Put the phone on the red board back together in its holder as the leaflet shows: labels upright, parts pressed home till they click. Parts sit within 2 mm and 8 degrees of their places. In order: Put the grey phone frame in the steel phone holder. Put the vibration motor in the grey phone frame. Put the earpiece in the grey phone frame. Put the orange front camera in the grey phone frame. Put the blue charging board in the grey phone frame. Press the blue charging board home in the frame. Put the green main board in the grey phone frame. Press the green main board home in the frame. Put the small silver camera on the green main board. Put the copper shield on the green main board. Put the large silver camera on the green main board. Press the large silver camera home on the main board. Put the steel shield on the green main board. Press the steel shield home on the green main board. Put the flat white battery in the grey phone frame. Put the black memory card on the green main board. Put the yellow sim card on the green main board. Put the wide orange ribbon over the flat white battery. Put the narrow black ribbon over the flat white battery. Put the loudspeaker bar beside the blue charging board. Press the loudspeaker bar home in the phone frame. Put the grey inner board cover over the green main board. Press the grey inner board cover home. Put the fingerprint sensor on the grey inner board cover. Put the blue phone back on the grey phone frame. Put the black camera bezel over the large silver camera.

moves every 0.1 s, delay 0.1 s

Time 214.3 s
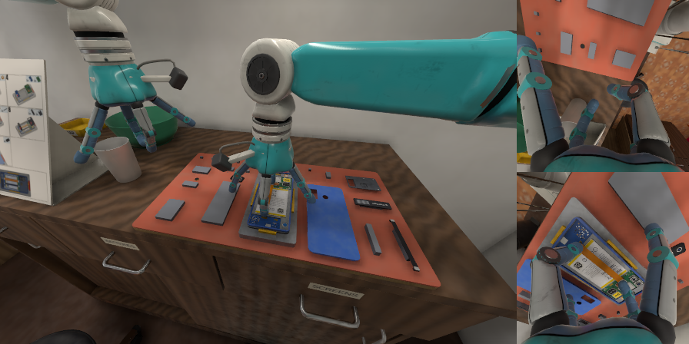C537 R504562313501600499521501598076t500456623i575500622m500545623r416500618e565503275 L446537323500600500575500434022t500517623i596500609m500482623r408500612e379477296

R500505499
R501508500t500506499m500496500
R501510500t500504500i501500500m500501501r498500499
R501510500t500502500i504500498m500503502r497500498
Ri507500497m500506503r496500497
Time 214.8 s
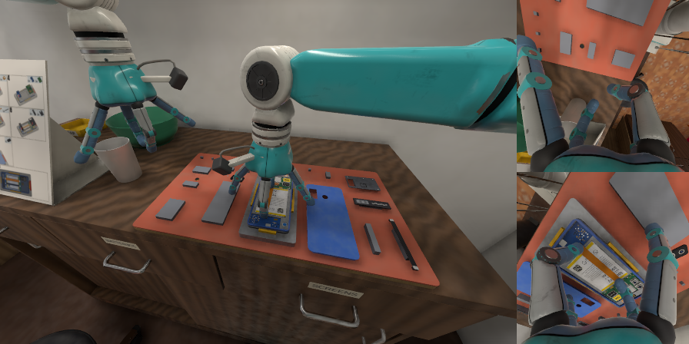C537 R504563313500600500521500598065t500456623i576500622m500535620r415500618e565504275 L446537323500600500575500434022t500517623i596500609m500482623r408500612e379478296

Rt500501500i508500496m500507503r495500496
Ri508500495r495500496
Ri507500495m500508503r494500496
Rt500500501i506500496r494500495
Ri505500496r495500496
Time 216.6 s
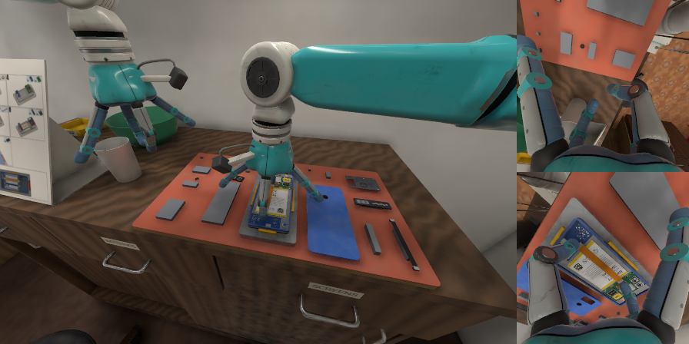C537 R504562313501600499521501598088t500450623i596500608m500551623r404500609e565503275 L446537324500600500575500434022t500517623i596500609m500482623r408500612e379477296

R500487499m500497500
R500487499
R499491499m500497500
R499496499
hold
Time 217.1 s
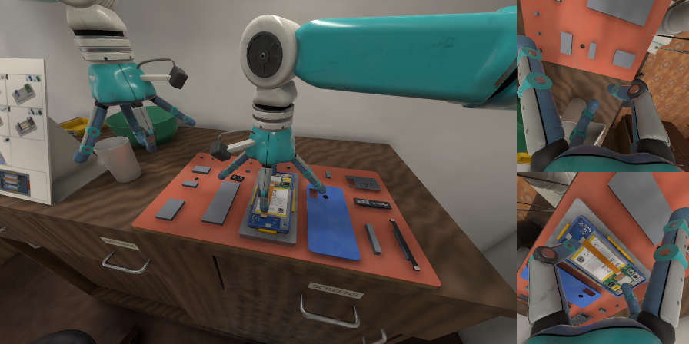C537 R504557313501600499521501598089t500450623i596500609m500552623r404500609e566500276 L446537323500600500575500434022t500517623i596500609m500482623r408500612e379477296

hold
R507495496t500498500m500501500
R515491493
R529492488t500499500
R540495484
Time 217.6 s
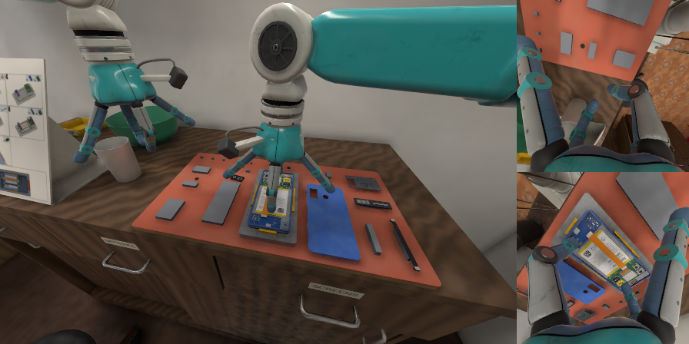C537 R507555311501600499521501598090t500448623i596500609m500552623r404500609e570500276 L446537323500600500575500434022t500517623i596500609m500482623r408500612e380477296

R547497481
R549499480
R550501480500499500500
R550502479e548499477
R550502479
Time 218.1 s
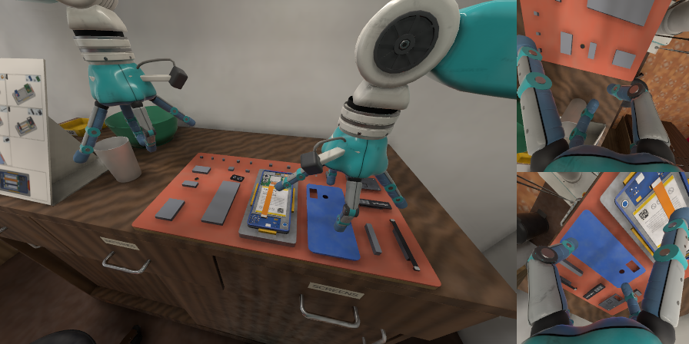C537 R535554300500600499520501598090t500448623i596500609m500552623r404500609e595502268 L446537323500600500575500434022t500517623i596500609m500482623r408500612e379477296

R549503480
R545504482
R538506484
R525507489
R514507494
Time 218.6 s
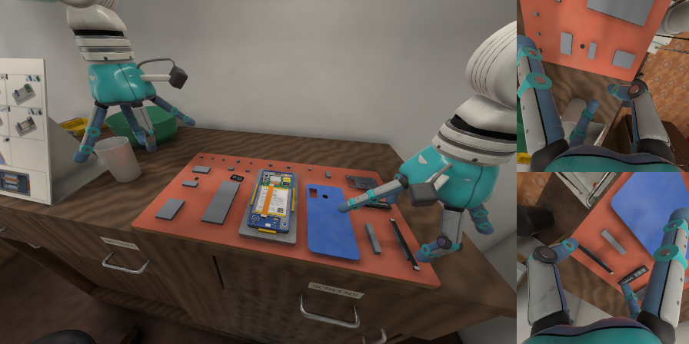C537 R558557291500600499520501598090t500448623i596500609m500552623r404500609e617501253 L446537323500600500575500434022t500517623i596500609m500482623r408500612e379477296

R505504497
R502501499501500499500
R500499499
R500499499500500500500
hold
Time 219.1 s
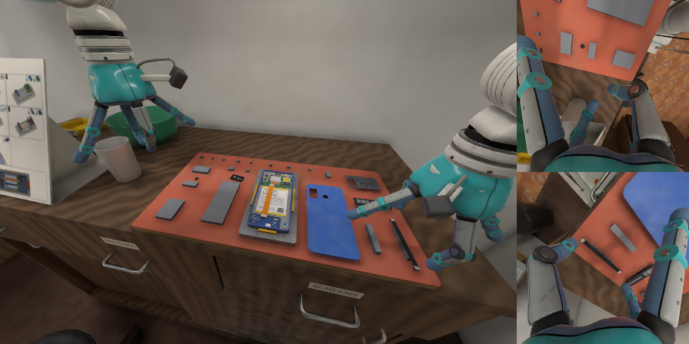C537 R560559290501600500520500598090t500448623i596500609m500552623r404500609e620501250 L446537323500600500575500434022t500517623i596500609m500482623r408500612e379477296

hold
R499507499
R499514499
R499515499
R499510499
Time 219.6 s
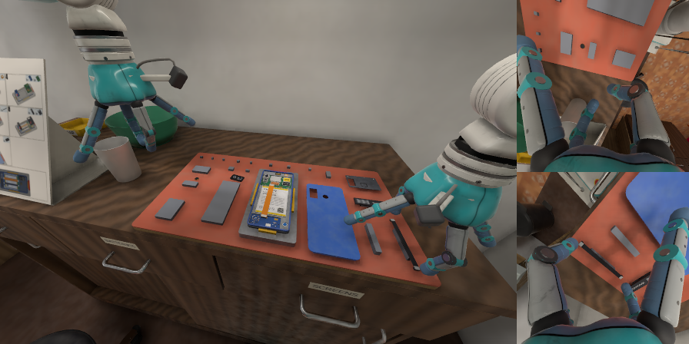C537 R560563290500600499520501598090t500448623i596500609m500552623r404500609e619503250 L446537323500600500575500434022t500517623i596500609m500482623r408500612e379477296

R500505499
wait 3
Rt500505500
hold
Rt500501500m500497500
Rt500503500i499500501m500490500r501500501
Rt500505500i497500503m500488500r504500503
Rt500506500i495500504r505500504
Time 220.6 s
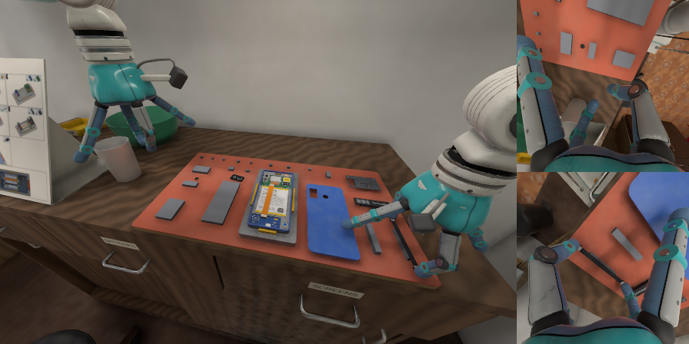C537 R560565290500600500520500598087t500450623i596500609m500551623r404500609e619504249 L446537323500600500575500434022t500517623i596500609m500482623r408500612e379477296

Rt500507500i495500504r505500504
Ri496500503m500491500r505500504
R500500499499500500500t500507500i496500503m500491500r505500504
Rt500506500i495500504m500490500r505500504
Rt500507499i494500504m500489499r504500503
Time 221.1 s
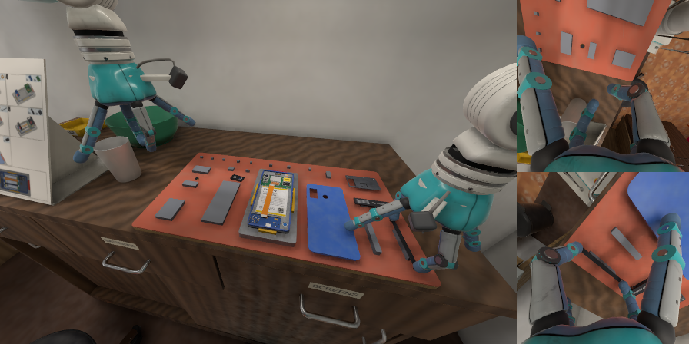C537 R560565290500600499520501598076t500456623i589500614m500545623r412500615e619504249 L446537323500600500575500434022t500517623i596500609m500482623r408500612e379477296

hold
Rr501500501
Ri497500502
Ri496500502
hold
hold
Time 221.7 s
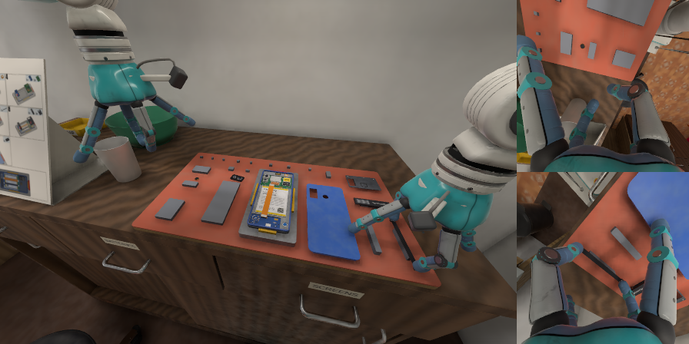C537 R560565290500600499520501598076t500456623i581500620m500545623r415500618e619504249 L446537323500600500575500434022t500517623i596500609m500482623r408500612e379477296

Ri497500501
hold
Ri496500502
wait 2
R499498498
R499496499
R497491500
R494487502
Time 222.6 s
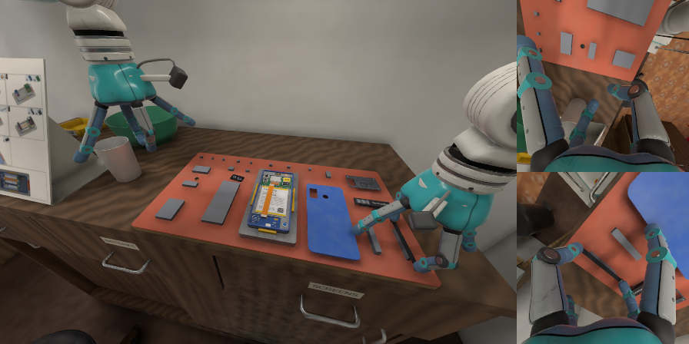C537 R560564290500600499520501598076t500456623i575500622m500545623r415500618e618504249 L446537323500600500575500434022t500517623i596500609m500482623r408500612e379477296

R484486506
R474487510
R463488515
R453490519e462499531
R449493520
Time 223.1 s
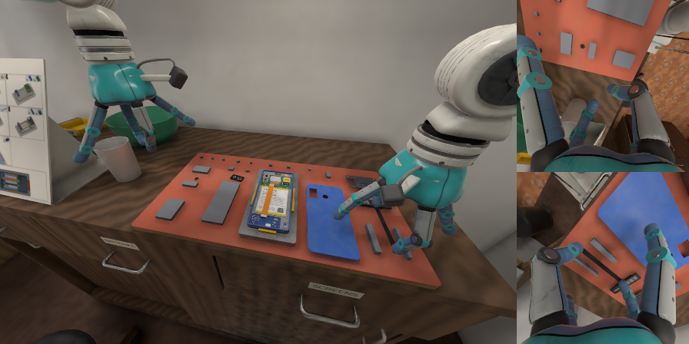C537 R549558295500600499520501598076t500456623i575500622m500545623r415500618e610503258 L446537323500600500575500434022t500517623i596500609m500482623r408500612e379477296

R449495520
R450497519
R450498520
R455501518
R461503515
